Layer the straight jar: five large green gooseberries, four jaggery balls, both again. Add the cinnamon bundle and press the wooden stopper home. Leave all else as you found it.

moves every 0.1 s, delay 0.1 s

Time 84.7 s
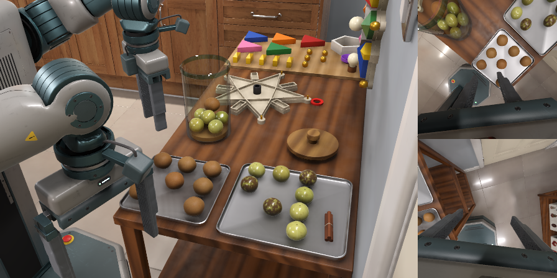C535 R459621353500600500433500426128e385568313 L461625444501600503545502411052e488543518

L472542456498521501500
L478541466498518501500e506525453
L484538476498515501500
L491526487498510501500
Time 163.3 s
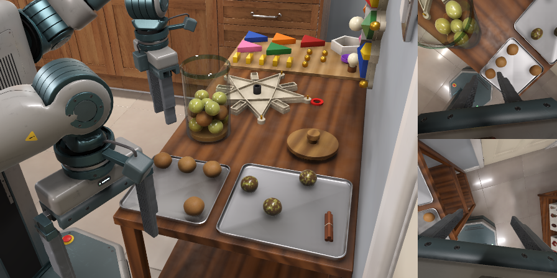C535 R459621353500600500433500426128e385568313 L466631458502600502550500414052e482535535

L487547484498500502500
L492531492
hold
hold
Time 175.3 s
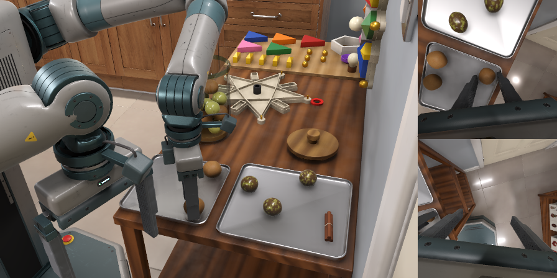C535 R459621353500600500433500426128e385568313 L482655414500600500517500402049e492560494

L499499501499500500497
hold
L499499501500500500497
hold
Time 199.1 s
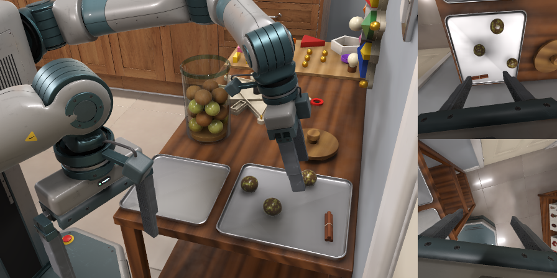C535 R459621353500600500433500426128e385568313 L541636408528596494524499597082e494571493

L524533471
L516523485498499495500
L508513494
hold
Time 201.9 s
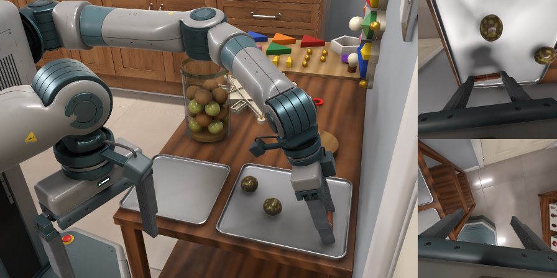C535 R459621353500600500433500426128e385568313 L552657400533594492523500597073e492584482

hold
L499499501500500500497
hold
L499497502
L494484503
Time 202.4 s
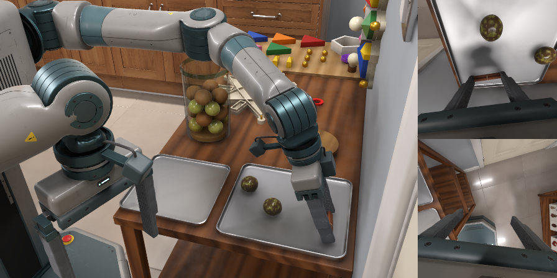C535 R459621352500600500433500426128e385568313 L551657400533594492523500597070e492584482

L488468505
L480453512501503501500e503471518
L473446521502506503500e504465527
L469449535504509504500
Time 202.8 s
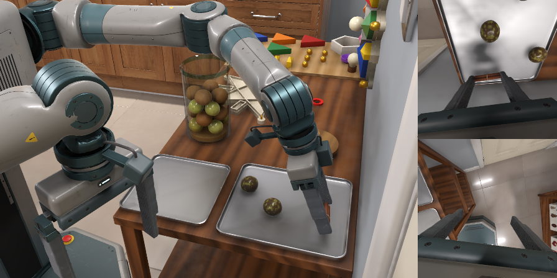C535 R459621352500600500433500426128e385568313 L548647402533594492525499597069e493576487

L467455545504510505500
L466461553505510506500
L466463557504510506500
L465464558504510506500
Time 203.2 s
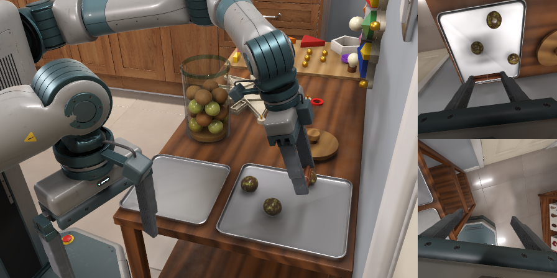C535 R459621353500600500433500426128e385568313 L538633416527596493535496594069e495567504

L465464558504510506500e497481554
L465465558504510507500e494480552
L465465557504511507500
L465465557504511507500
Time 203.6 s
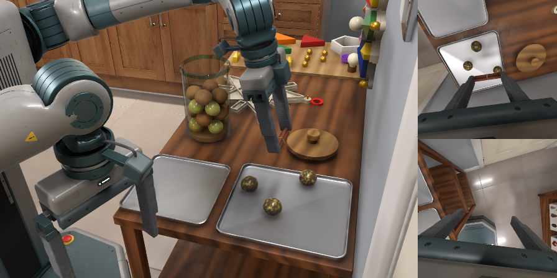C535 R459621353500600500433500426128e385568313 L527621434521598494546495589069e494560523

L465465557504511506500
L465465558504510506500
L465465558504510506500
L463468559503510507500e484491547
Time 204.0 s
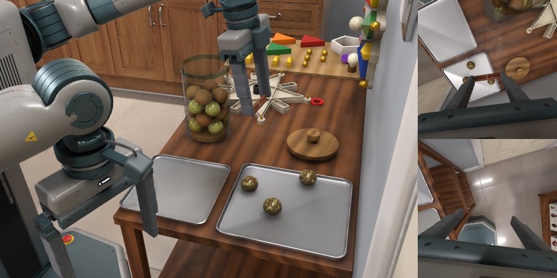C535 R459621353500600500433500426128e385568313 L517610452515599496556495583069e490557539

L462472559503511507500e482494548
L461479561503511507500e481499549
L459485561503511507500e479504551
L458491562503511507500e478508550
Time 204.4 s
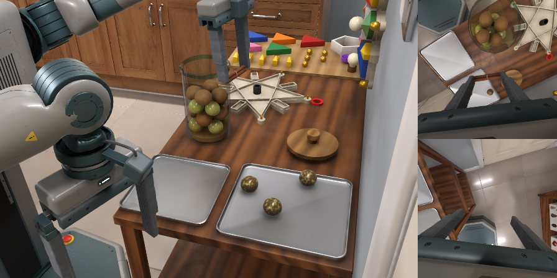C535 R459621353500600500433500426128e385568313 L506602471508600498566496575069e484555556

L458496560502510506500e477511548
L462499553502509506500e478512543
L468500544502507505500
L479500529501505504500
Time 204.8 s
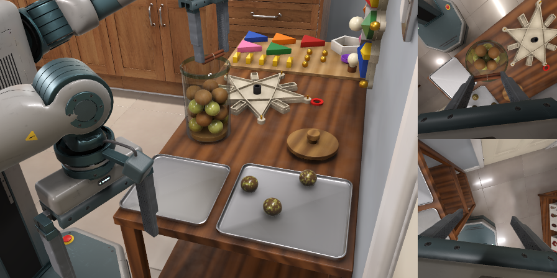C535 R459621353500600500433500426128e385568313 L494600490502600499574499567069e477559572

hold
hold
hold
L498499500
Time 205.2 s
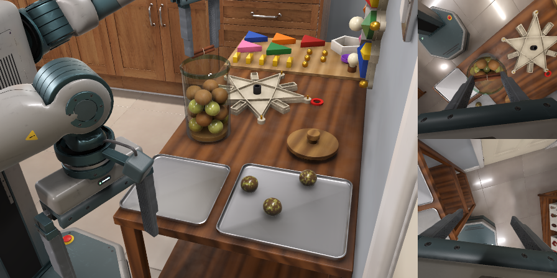C535 R459621353500600500433500426128e385568313 L490601496500600500576500565069e475560575

hold
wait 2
L498499499
hold
hold
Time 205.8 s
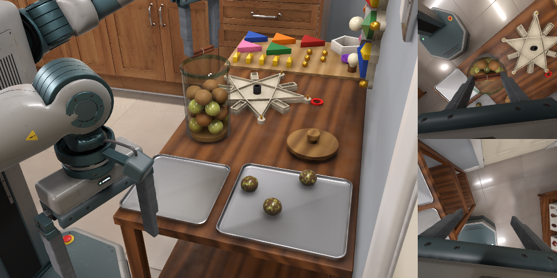C535 R459621353500600500433500426128e385568313 L490601495500600500576500565069e475560575

hold
hold
L500500498501492499500
L501501497501484499500
L501502496501478499500
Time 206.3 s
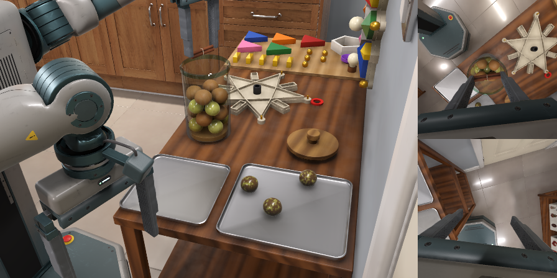C535 R459621353500600500433500426128e385568313 L490601495500600500572500570069e475560574

L501502497500475500500
L501503497500475500500
L501503497500475500500e501497498
L500503497500475500500
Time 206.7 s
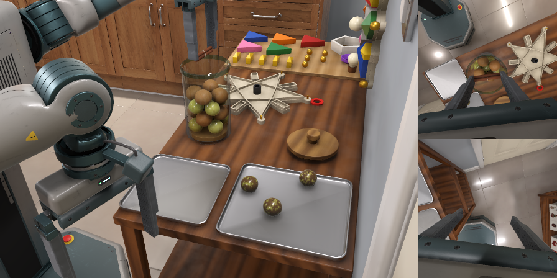C535 R459621353500600500433500426128e385568313 L491602494500600501550499587069e476559573

L500503497500475499500
L500504498500475499500
L500504498500475499500
L500504498500475500500
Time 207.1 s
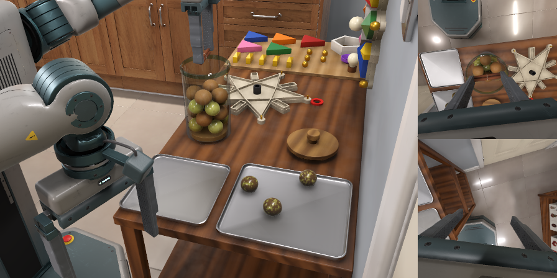C535 R459621353500600500433500426128e385568313 L491603493500600501523499597069e476559573

L500504498500475500500
L500505499500475500500e499496500
L499505499500475500500e499497500
L499504500500475499500
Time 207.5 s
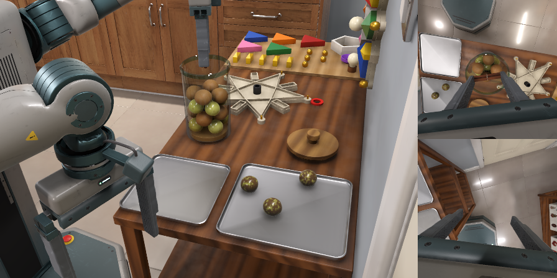C535 R459621353500600500433500426128e385568313 L491605493500600501495499600069e475558573

L499504500500475499500
L499505500500475499500
L499505500500475500500
L498505500499475500500
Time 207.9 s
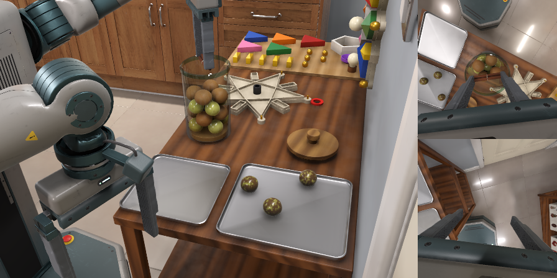C535 R459621353500600500433500426128e385568313 L491607493501600501467499595069e475558574

L498507500499475500500
L498518500500480500500
L499530500500486500500e502509501
L499537500e502512503
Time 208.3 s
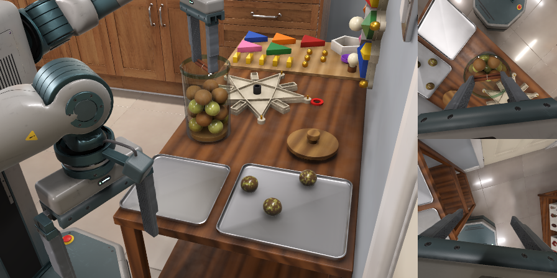C535 R459621353500600500433500426128e385568313 L491612493500600501446500584069e475560574

L499536500
L499526501500499500500
L499515501500499500505
hold
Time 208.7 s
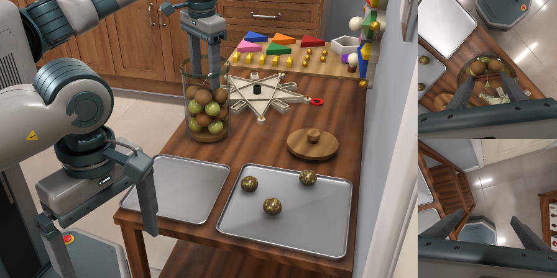C535 R459621353500600500433500426128e385568313 L491622493500600501443499582071e476563575

hold
hold
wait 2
L499484500
L498469500
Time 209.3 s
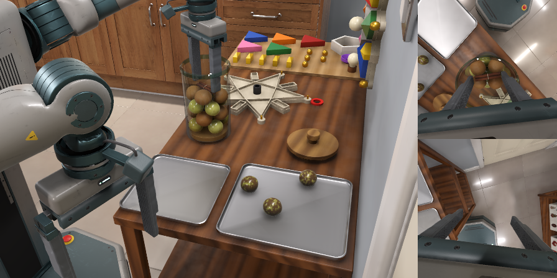C535 R459621353500600500433500426128e385568313 L491622493500600501443499582074e475563576

L498454500499501500500
L501448499500500500500e499478492
L516451494500495500500e504478484
L534461488500488500500e509477475
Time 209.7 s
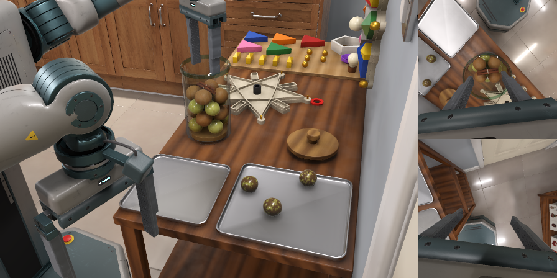C535 R459621353500600500433500426128e385568313 L493607492500600500442500582074e475557574

L550479482500483500500
L559495479500481500500
L561510478500481499500
L561521479500480499497
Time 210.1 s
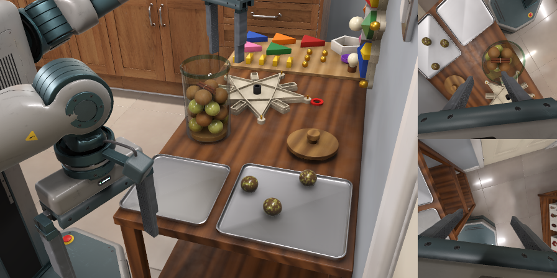C535 R459621353500600500433500426128e385568313 L510603486499600500428499569074e480554563

L559530480500480499500e521508464
L557536481500480499497e520509463
L556539481500481498500
L555541482500481498497
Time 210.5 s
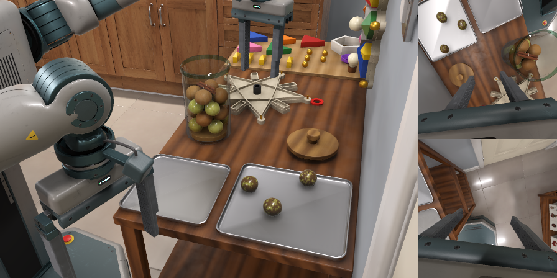C535 R459621353500600500433500426128e385568313 L529613479499600500414499552068e486556552

L555541481500480498500
L554542482500480498497
L552543482500480499500
L548545484500481499497e516523452
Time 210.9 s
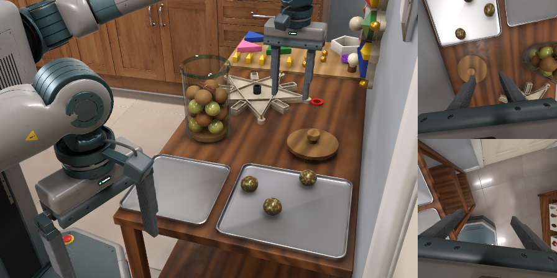C535 R459621353500600500433500426128e385568313 L546626473499600500405499532062e492563538

L537544487500483499500
L526540492500486498497
L514528496500491498500
L506515498500495498497
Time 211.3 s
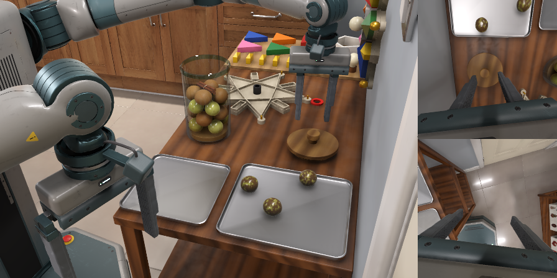C535 R459621353500600500433500426128e385568313 L556639469499600500401499515056e495569529

hold
L499500500500500499497
hold
L499499501500500500497
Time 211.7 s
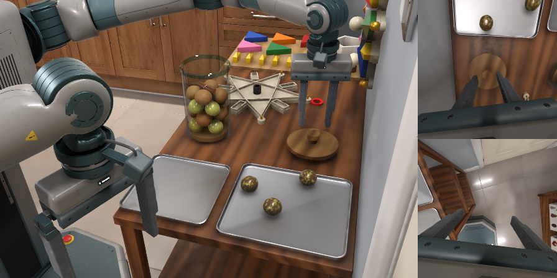C535 R459621353500600500433500426128e385568313 L557641469500600500401500514050e495570528

hold
hold
hold
L499514501
L500528502
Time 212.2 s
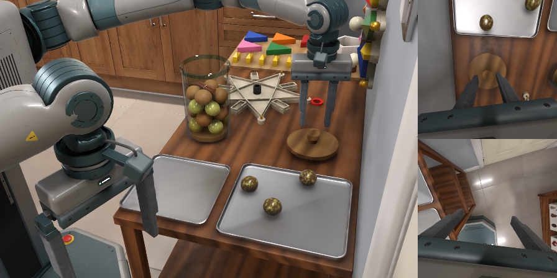C535 R459621353500600500433500426128e385568313 L557641469500600500401500514047e495570528

L500537502
L500534502
L500522501
L499511501
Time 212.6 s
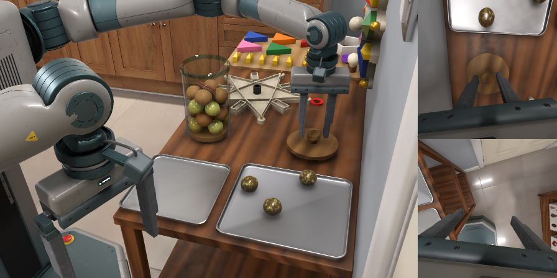C535 R459621353500600500433500426128e385568313 L557652469500600500401500514047e496576529

hold
L499500501500500500460
L499499500500500500460
L499499500500500500460
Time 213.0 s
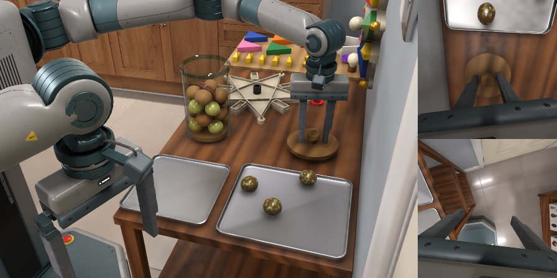C535 R459621353500600500433500426128e385568313 L557653470500600500401500514032e496577529

L499499500500500500490
L499496500500500500490
L499483500500500500490e499491496
L498467500e499482495
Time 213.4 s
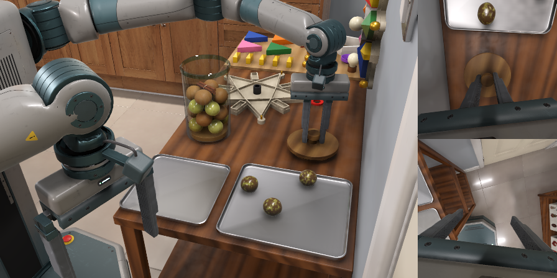C535 R459621353500600500433500426128e385568313 L558653469500600500401500514031e496576528

L496449501
L491438502
L483435505
L473437509
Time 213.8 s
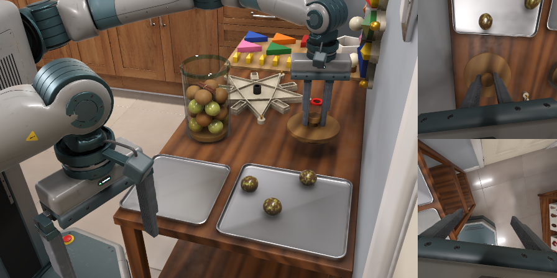C535 R459621353500600500433500426128e385568313 L556635470500600500401500514031e494567530

L464441512e488470526
L459443514e486470529
L456445514e485472528
L454447515e485475527
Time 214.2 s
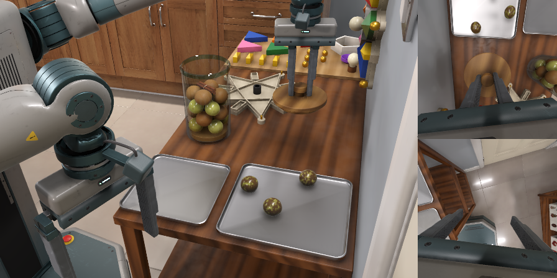C535 R459621353500600500433500426128e385568313 L544617474501600500401501514031e490557541

L452450516e484478528
L449453517
L444460518
L440468519
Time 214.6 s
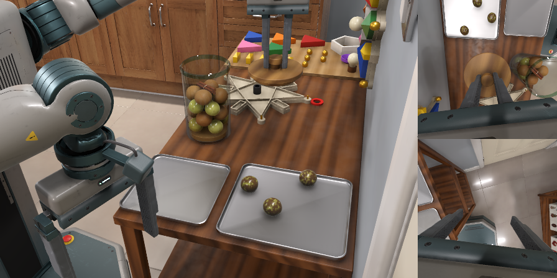C535 R459621353500600500433500426128e385568313 L529602480501600500401501514031e484551551

L437478520e481493534
L437487520e481497535
L443494519e483499530
L452498516
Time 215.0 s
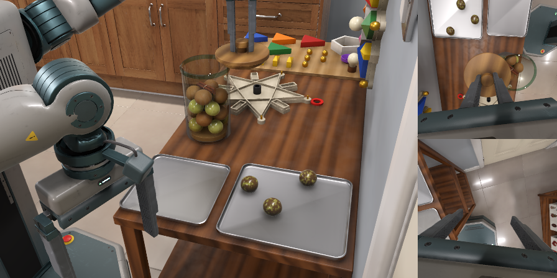C535 R459621353500600500433500426128e385568313 L509596486501600500401501514031e478549563

L468499510
L482499505
hold
hold
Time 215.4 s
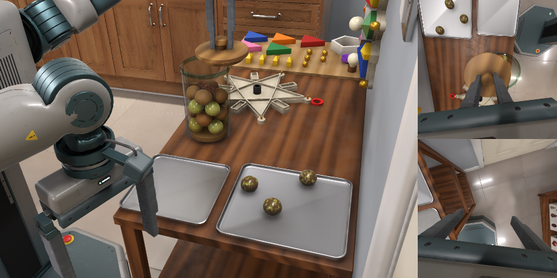C535 R459621353500600500433500426128e385568313 L502596489500600500401500514031e476549568

hold
hold
L485499505
L472501509
L467505511
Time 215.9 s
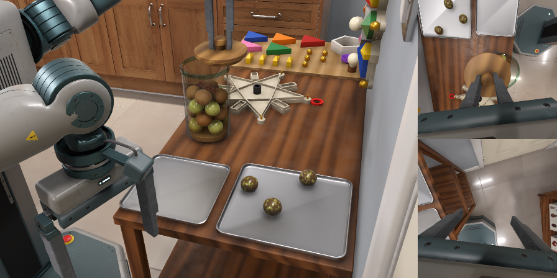C535 R459621353500600500433500426128e385568313 L500597490500600500401500514031e475550570

L471508509
L482511506
L491511503
L496511501
